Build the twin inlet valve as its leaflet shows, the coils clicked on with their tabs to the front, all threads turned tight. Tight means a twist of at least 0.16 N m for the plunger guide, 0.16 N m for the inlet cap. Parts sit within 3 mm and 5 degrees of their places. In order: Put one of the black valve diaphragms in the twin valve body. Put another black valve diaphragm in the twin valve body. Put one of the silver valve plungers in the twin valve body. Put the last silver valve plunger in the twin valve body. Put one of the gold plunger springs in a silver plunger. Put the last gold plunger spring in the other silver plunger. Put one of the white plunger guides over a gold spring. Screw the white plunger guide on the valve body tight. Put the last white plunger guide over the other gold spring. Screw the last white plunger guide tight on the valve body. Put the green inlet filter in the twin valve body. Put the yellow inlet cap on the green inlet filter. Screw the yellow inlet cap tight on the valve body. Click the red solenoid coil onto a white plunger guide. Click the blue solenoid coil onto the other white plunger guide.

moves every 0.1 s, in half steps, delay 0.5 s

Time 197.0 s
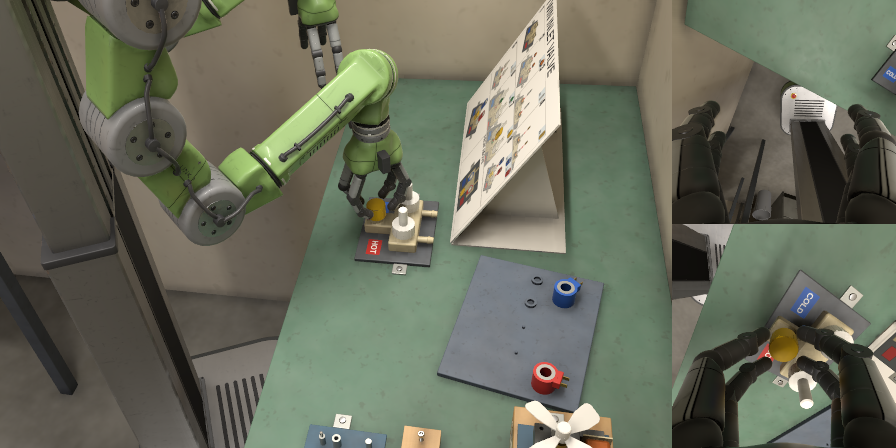C544 R497709484500600500589500545026t519479647i518521647m482521647r482478647e437663440 L477678553500600500524500403126t518574647i518426647m482426647r482574647e407641534

R498498500500388500500
R498498498500388500500
R498500498500388500500
R500500500500388500500
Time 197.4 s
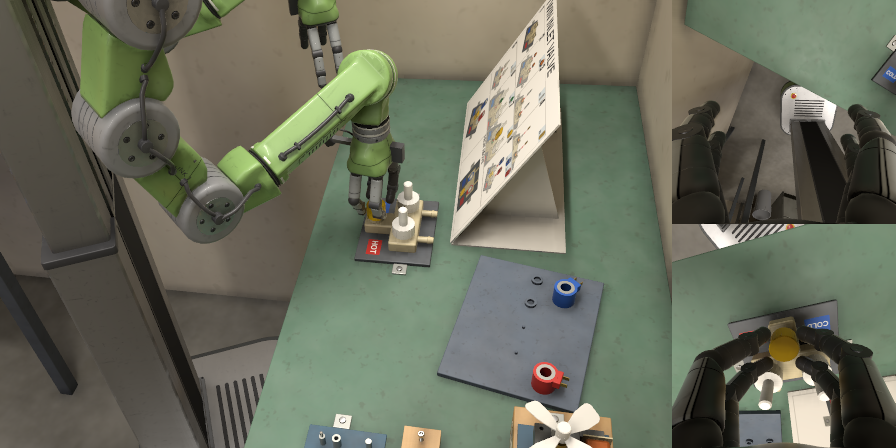C544 R497709483500600500529500596025t518480647i518520647m482520647r482480647e436662440 L477678553500600500524500403126t518574647i518426647m482426647r482574647e407641534

R500500500500390500500
R498498498500390500500
R498498498500388500500
R498498500500388500500
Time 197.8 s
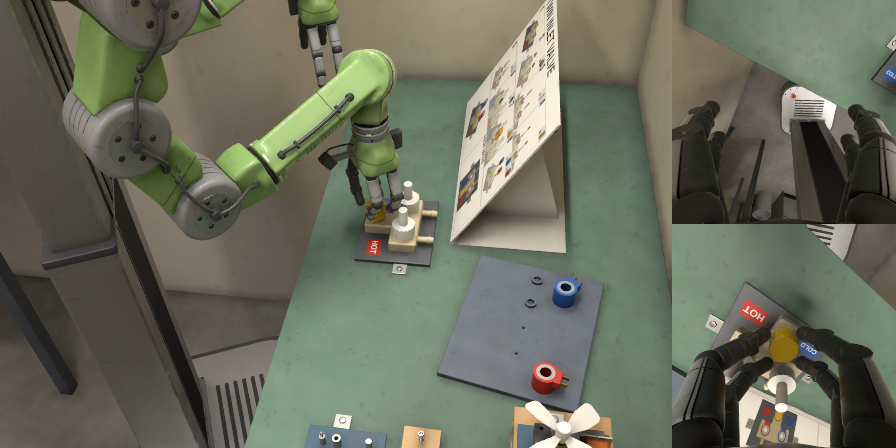C544 R497709483500600500450500586025t518480647i518520647m482520647r482480647e436660439 L477678553500600500524500403126t518574647i518426647m482426647r482574647e407641534

R498500500500388500500
R500500498502388500500
R498500498502388500500
R498498498500390498500
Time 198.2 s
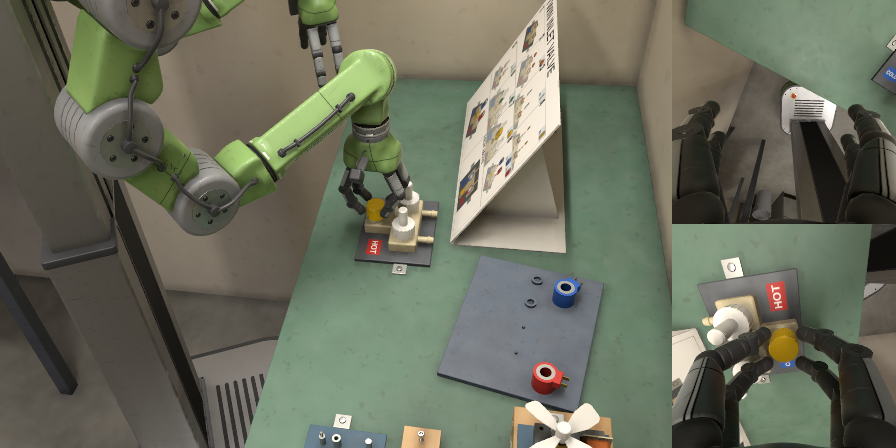C544 R497709483500600500402500522025t518480647i518520647m482520647r482480647e436658439 L477678553500600500524500403126t518574647i518426647m482426647r482574647e407641534

R498498500500390498500
R500498500500388500500
R500500498500388500500
R500500498500390500500
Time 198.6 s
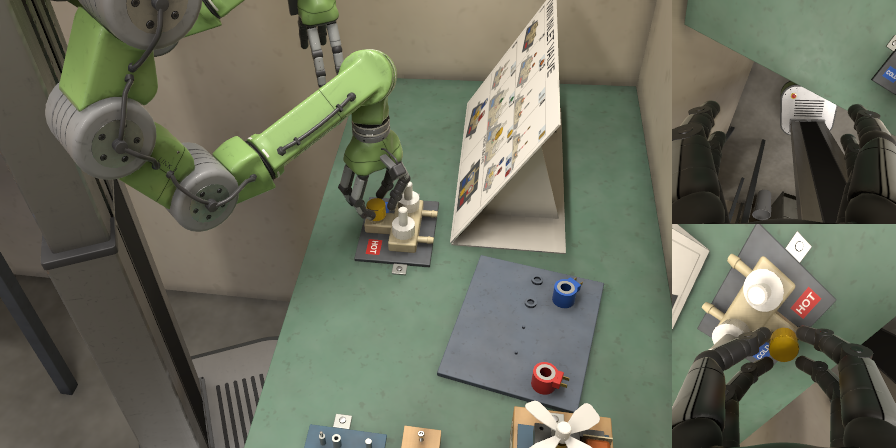C544 R498709483500600500418500443025t518480647i518520647m482520647r482480647e436656439 L477678553500600500524500403126t518574647i518426647m482426647r482574647e407641534

R498500498500402500500
R498498500502420500500
R498498500502454500500
R498498500500484500500
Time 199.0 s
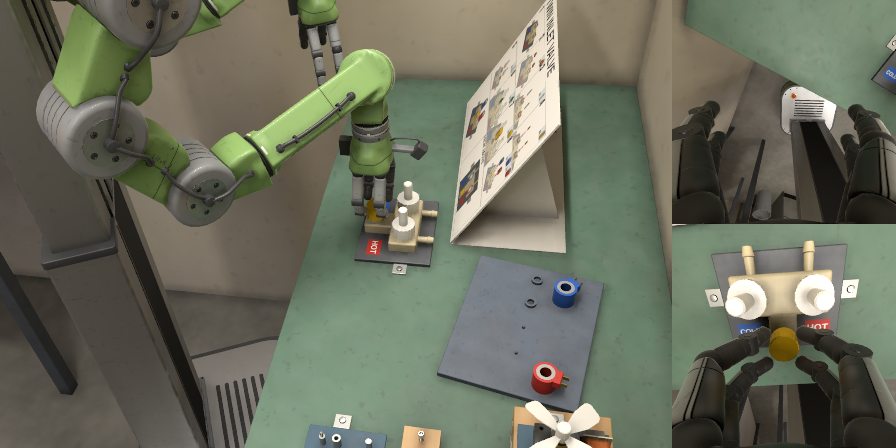C544 R498709483500600500496500400025t518480647i518520647m482520647r482480647e435652439 L477678553500600500524500403126t518574647i518426647m482426647r482574647e407641534

hold
hold
R500500498
hold
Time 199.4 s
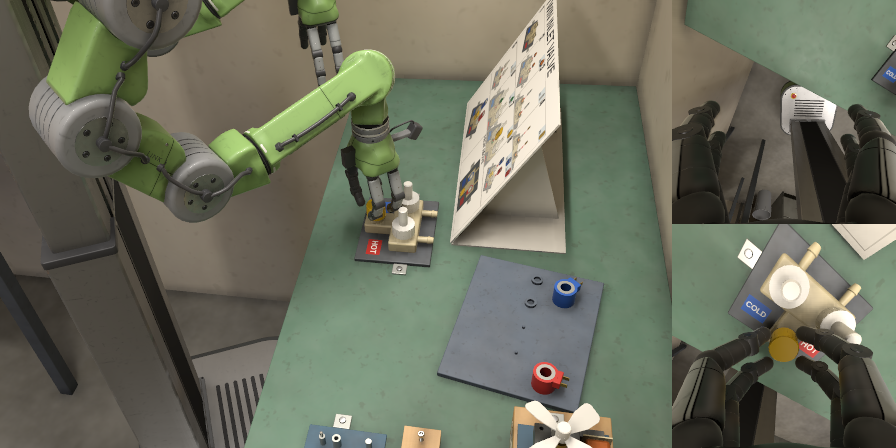C544 R497709483500600500551500414025t518480647i518520647m482520647r482480647e435651438 L477678553500600500524500403126t518574647i518426647m482426647r482574647e407641534

Rt500505500i500495500m500495500r500505500
hold
R498500500t500505500i500495500m500495500r500505500
Rt500505500i500495500m500495500r500505500
Rt500505500i500495500m500495500r500505500
Rt500500499i500495500m500495500r500505500
